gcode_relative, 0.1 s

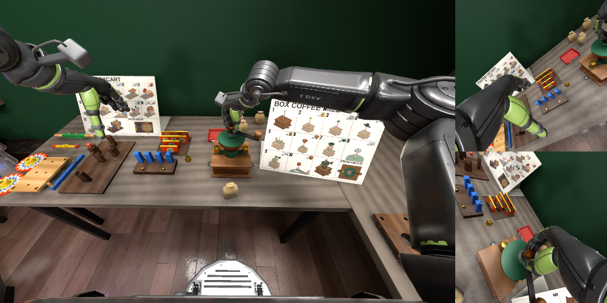R 544 -12 219, 0 -1 -100, 85 52 -1, 16, tips 16 30 124, 24 63 125, 5 61 125, -10 41 58, -21 40 52. L 432 299 328, 0 0 -100, -100 0 0, 96, tips 15 12 123, 21 -106 124, 4 -106 125, -13 -107 122, -28 -104 102. Base. Head 0 47. Camera 103 2 558, 69 0 -73, 0 -100 0

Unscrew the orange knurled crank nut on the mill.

T1 G91 G1 X0.4 Y-0.3 Z0.1 A0.0 B0.0 C-1.5 S2.0
T1 M100 (thumb) 0.5 -6.0 2.5
T1 M100 (index) 0.6 3.7 1.3
T1 M100 (middle) -0.4 2.8 1.7
T1 M100 (little) 0.0 -0.4 1.2
